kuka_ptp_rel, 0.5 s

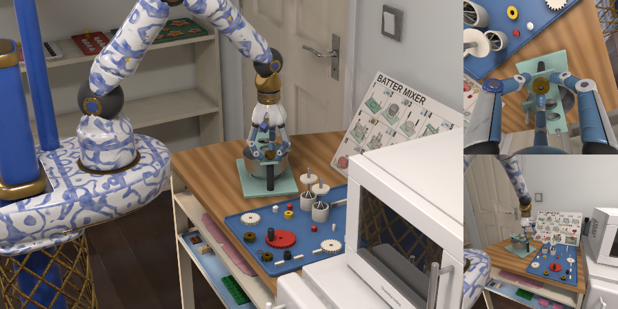R joints 37 30 27 114 -21 40 -112, 463 -109 925, 0 -1 -100, -42 91 -1, 37, tips 0 -27 146, 23 13 146, -23 13 146. Torso joints 564. Base. Camera -266 -1564 1753, 35 82 -45, 91 -41 -4

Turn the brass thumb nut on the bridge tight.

PTP_REL {A1 6.63, A2 2.13, A3 8.47, A4 0.01, A5 -6.80, A6 1.74, A7 -30.25}
GRIP(37.6)
